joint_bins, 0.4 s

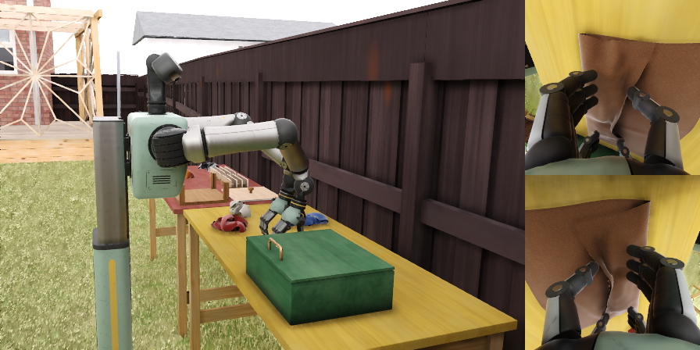R joints 100 8 -127 78 -63 32 -21, 511 -75 47, -30 0 -95, -95 0 30, 40, tips 0 -30 144, 23 28 146, 0 28 146, -23 28 146. L joints 98 7 -126 74 -67 35 -23, 509 72 48, -34 0 -94, 94 1 -34, 43, tips 0 30 145, 23 -30 146, 0 -30 147, -23 -29 147. Torso joints 749. Base. Camera -126 -1734 634, 31 94 -18, 95 -31 1

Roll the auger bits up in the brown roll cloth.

126 128 127 128 131 122 129 82 128 128 128 128 128 128 128 128 128 128 128 128 125 125 126 122 129 129 125 87 128 132 129 128 127 129 128 127 129 128 126 129 128 128 128 128
